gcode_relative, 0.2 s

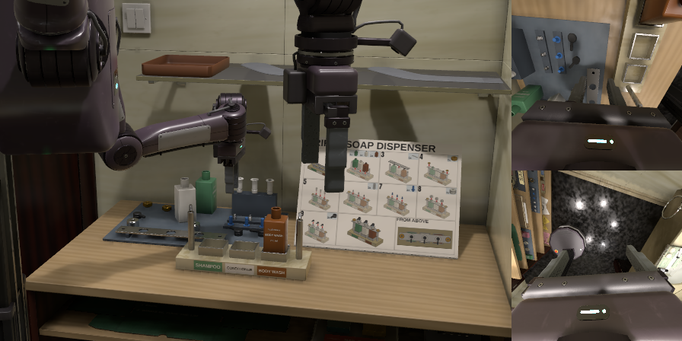R 390 -470 493, 0 0 -100, 0 -100 0, 110. L 396 504 169, 1 0 -100, -35 -94 0, 39. Base. Camera 195 -1261 721, 14 95 -28, 99 -15 1

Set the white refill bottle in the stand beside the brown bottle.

T2 G91 G1 X-16.2 Y29.4 Z-2.0 A0.3 B-0.3 C7.7 S38.7
